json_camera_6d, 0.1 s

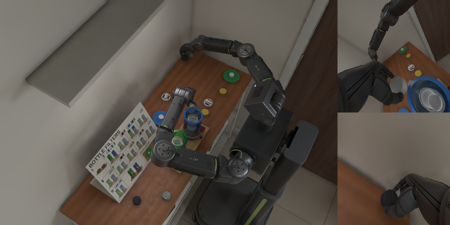R 101 -346 2134, 0 53 85, -77 -54 33, 24, tips 13 14 104, 12 63 105, 5 38 53, -9 35 47, -18 34 43. L 109 -57 1738, -1 52 86, -40 78 -48, 23, tips 13 -16 104, 13 -65 105, 5 -38 53, -9 -36 47, -19 -35 43. Base. Camera 1704, 0 -53 -85
{"right": {"position": [0.101, -0.346, 2.134], "rotation": [-0.634, 0.655, -0.412, -0.774, -0.539, 0.334], "gripper": 0.024, "thumb": [0.013, 0.014, 0.104], "index": [0.012, 0.063, 0.105], "middle": [0.005, 0.038, 0.053], "ring": [-0.009, 0.035, 0.047], "little": [-0.018, 0.034, 0.043]}, "left": {"position": [0.109, -0.057, 1.738], "rotation": [0.915, 0.351, -0.197, -0.402, 0.780, -0.479], "gripper": 0.023, "thumb": [0.013, -0.016, 0.104], "index": [0.013, -0.065, 0.105], "middle": [0.005, -0.038, 0.053], "ring": [-0.009, -0.036, 0.047], "little": [-0.019, -0.035, 0.043]}, "base": [0.000, 0.000, 0.000]}

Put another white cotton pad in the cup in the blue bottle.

{"right": {"position": [0.101, -0.346, 2.134], "rotation": [-0.634, 0.655, -0.411, -0.773, -0.539, 0.334], "gripper": 0.009, "thumb": [0.013, 0.027, 0.102], "index": [0.014, 0.051, 0.103], "middle": [0.005, 0.038, 0.053], "ring": [-0.009, 0.035, 0.047], "little": [-0.018, 0.034, 0.043]}, "left": {"position": [0.126, -0.010, 1.728], "rotation": [0.912, 0.354, -0.207, -0.410, 0.773, -0.484], "gripper": 0.008, "thumb": [0.013, -0.027, 0.102], "index": [0.013, -0.052, 0.103], "middle": [0.005, -0.038, 0.053], "ring": [-0.009, -0.036, 0.047], "little": [-0.018, -0.035, 0.043]}, "base": [0.000, 0.000, 0.000]}
